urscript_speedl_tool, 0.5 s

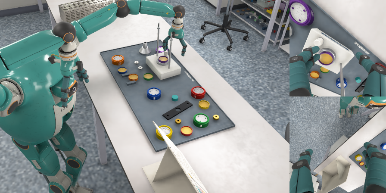R -247 742 895, 0 100 0, 32 0 95, 126, tips 0 -75 146, 12 74 147, -12 74 147. L 180 983 1549, -2 100 -2, 84 1 -54, 93, tips 0 56 145, 12 -54 147, -12 -55 147. Base. Camera 1108, 1 65 76, 100 -1 0

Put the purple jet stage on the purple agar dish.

speedl(in_tool([0.000, 0.000, 0.000, 0.00, 0.00, 0.00]), a=5) # right
rq_move(0) # right
set_thumb([0.000, 0.000, 0.000]) # right
set_index([0.000, 0.000, 0.000]) # right
set_middle([0.000, 0.000, 0.000]) # right
speedl(in_tool([0.050, -0.060, -0.010, 0.01, 0.02, 0.45]), a=5) # left
rq_move(66) # left
set_thumb([0.000, 0.000, 0.000]) # left
set_index([0.000, 0.000, 0.000]) # left
set_middle([0.000, 0.000, 0.000]) # left
set_base([0.000, 0.000, 0.000])
